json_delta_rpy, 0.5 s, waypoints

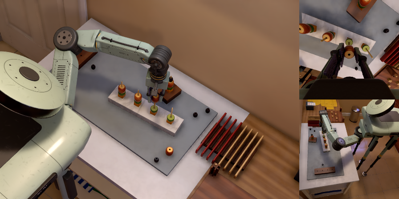R 615 -145 160, 0 0 -100, 44 -90 0, 28. Base. Camera -278 -679 1649, 48 30 -82, 60 -80 6

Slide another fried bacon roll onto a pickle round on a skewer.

{"arm": {"position": {"x": 0.0, "y": 0.0, "z": -56.0}, "rotation": {"roll": -0.1, "pitch": 0.0, "yaw": 0.3}, "grip": 0.22}, "base": {"forward": 0.3, "left": -0.2, "turn_left": 0.0}}
